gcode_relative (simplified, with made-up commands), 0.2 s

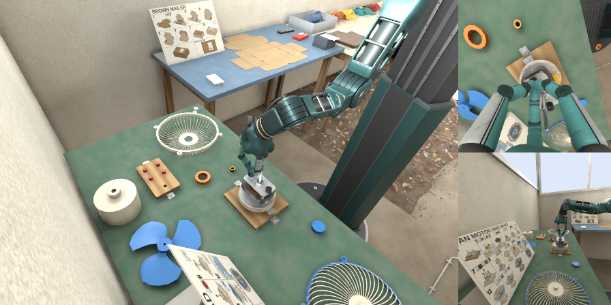R 518 126 904, 0 0 -100, -81 59 0, 0, tips 0 -6 153, 6 4 153, -6 4 153. Base. Camera 748 612 1479, -21 -69 -69, -97 25 5

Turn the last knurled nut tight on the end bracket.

G91 G1 X-1.7 Y-0.2 Z-7.1 A0.0 B0.1 C-20.4 S10.5
M100 (thumb) 0.0 1.1 -1.0
M100 (index) -2.0 -1.0 -1.9
M100 (middle) 2.0 -1.0 -1.9
